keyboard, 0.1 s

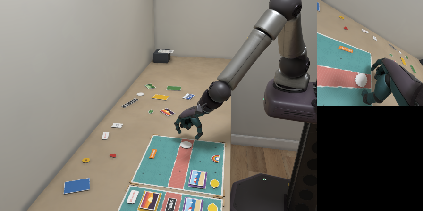R 107 608 956, 1 100 -2, -81 2 58, 43, tips 15 7 119, 15 86 120, 6 44 75, -10 40 66, -22 39 60. Base. Camera 1439, -1 45 90, 100 2 0

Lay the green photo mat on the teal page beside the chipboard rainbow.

> a2 r1 w28 e3
